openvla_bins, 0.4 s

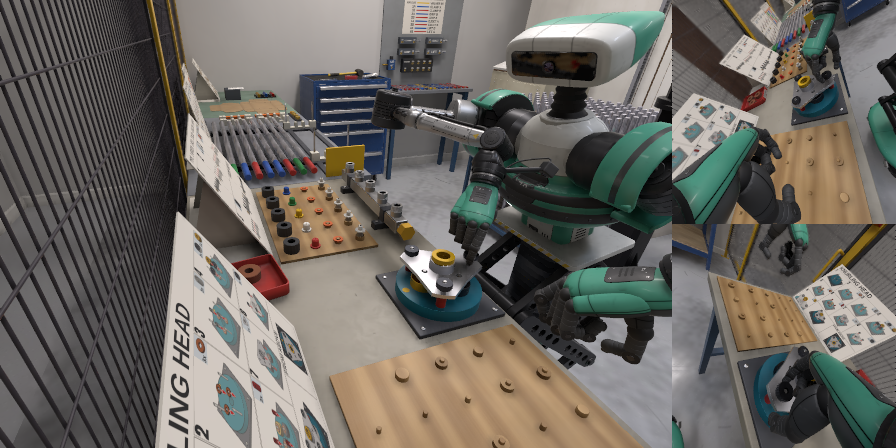R 281 58 726, -2 88 48, -51 40 -76, 27, tips 15 18 124, 15 77 125, 7 43 74, -10 39 64, -22 39 57. L 300 146 441, 0 88 48, 75 32 -58, 24, tips 17 -20 107, 17 -74 108, 7 -43 74, -10 -40 66, -21 -39 59. Base. Camera 480, 1 -88 -48

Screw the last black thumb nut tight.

124 123 138 128 128 128 43 128 128 128 129 126 128 128 128 128 128 129 130 129 128 130 128 128 128 128 128 128 62 128 128 128 128 128 128 128 128 128 128 128 128 128 128 128 128 128 128
